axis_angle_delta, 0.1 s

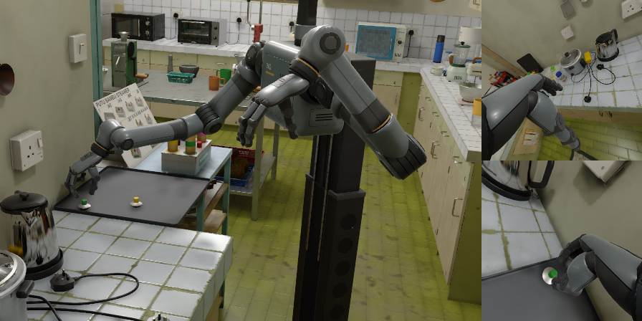R 680 -263 61, 1 0 -100, 100 9 1, 33, tips 17 22 123, 26 71 124, 6 71 124, -13 40 67. L 381 471 457, 0 0 -100, -100 0 0, 96, tips 17 13 122, 29 -106 123, 6 -107 125, -18 -107 121. Base. Camera 879 1476 791, -38 -87 -33, -92 38 5

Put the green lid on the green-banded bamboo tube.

right position: 0.0 0.0 -0.3; gripper: 3.2; thumb: 0.0 0.2 0.0; index: 0.0 -0.2 0.0; middle: 0.0 -0.2 0.0; ring: 0.0 0.0 -0.1
left position: 0.0 0.0 0.0
base: 0.0 0.0 0.0
